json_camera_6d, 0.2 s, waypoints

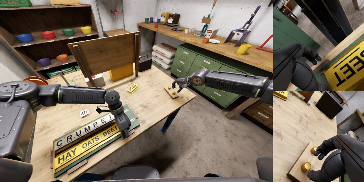R 283 -13 650, 0 69 73, -35 -68 64, 32, tips 13 17 104, 20 61 105, 5 61 106, -9 34 56, -18 32 50. L -76 212 494, 0 69 73, -53 -61 58, 56, tips 12 -5 104, 20 -74 105, 5 -74 105, -8 -34 55, -17 -33 50. Base. Camera 539, 0 -69 -72
{"right": {"position": [0.283, -0.013, 0.650], "rotation": [-0.938, 0.252, -0.238, -0.347, -0.683, 0.643], "gripper": 0.032, "thumb": [0.013, 0.017, 0.104], "index": [0.020, 0.061, 0.105], "middle": [0.005, 0.061, 0.106], "ring": [-0.009, 0.034, 0.056], "little": [-0.018, 0.032, 0.050]}, "left": {"position": [-0.076, 0.212, 0.494], "rotation": [-0.847, 0.386, -0.365, -0.531, -0.614, 0.583], "gripper": 0.056, "thumb": [0.012, -0.005, 0.104], "index": [0.020, -0.074, 0.105], "middle": [0.005, -0.074, 0.105], "ring": [-0.008, -0.034, 0.055], "little": [-0.017, -0.033, 0.050]}, "base": [0.000, 0.000, 0.000]}

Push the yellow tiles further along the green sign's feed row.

{"right": {"position": [0.282, -0.004, 0.663], "rotation": [-0.935, 0.257, -0.245, -0.355, -0.680, 0.642], "gripper": 0.032, "thumb": [0.013, 0.017, 0.104], "index": [0.020, 0.062, 0.105], "middle": [0.005, 0.061, 0.106], "ring": [-0.009, 0.034, 0.055], "little": [-0.017, 0.032, 0.050]}, "left": {"position": [-0.071, 0.206, 0.492], "rotation": [-0.847, 0.387, -0.365, -0.532, -0.615, 0.582], "gripper": 0.056, "thumb": [0.013, -0.005, 0.105], "index": [0.020, -0.074, 0.105], "middle": [0.005, -0.074, 0.105], "ring": [-0.008, -0.034, 0.055], "little": [-0.017, -0.033, 0.050]}, "base": [0.000, 0.000, -0.001]}
